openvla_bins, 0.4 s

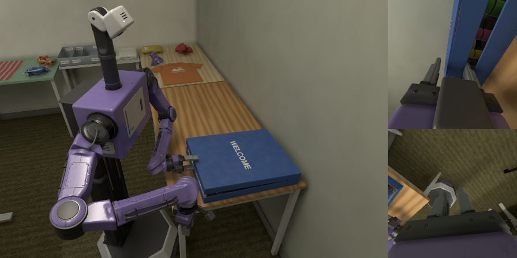R -23 363 945, 0 81 59, -31 56 -76, 30. L 7 178 1371, 97 -7 24, -8 81 58, 55. Base. Camera 1056, 0 -80 -59

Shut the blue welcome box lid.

128 128 128 128 128 128 81 125 133 131 128 128 128 149 128 128 128
